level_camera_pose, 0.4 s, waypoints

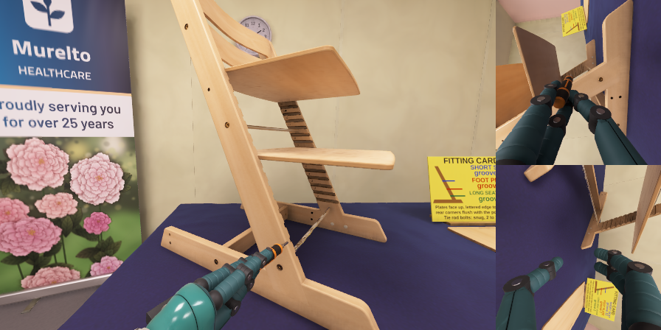R 421 141 248, -18 49 85, -11 -87 48, 46, tips 0 -32 145, 12 31 147, -12 32 146. L 3 201 277, 60 2 80, -15 98 9, 0, tips 0 -8 148, 12 -36 158, -12 -11 156. Base. Head 5 7. Camera 363, 0 13 99, 100 0 0
R605535312482549585489413548046t500500500i500500500m500500500 L501550319560502580485598509000t500500500i500500500m500500500 B500500500 E500500

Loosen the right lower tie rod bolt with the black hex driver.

L500553320560502580484598510000t500468473i500561482m500500499
